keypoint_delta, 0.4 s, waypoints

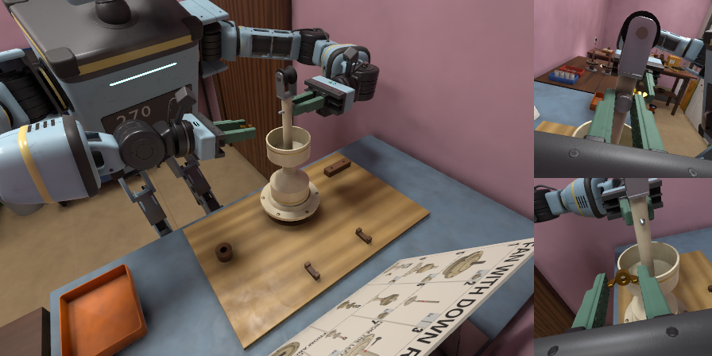R -70 296 495, 80 25 55, 56 0 -83, 32. L 37 268 525, -83 -4 -56, -56 0 83, 19. Base. Camera 575, -5 66 75, 100 7 0

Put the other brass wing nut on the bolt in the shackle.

R549505492525438478488437532 L500500500511501485490501515 B500500500
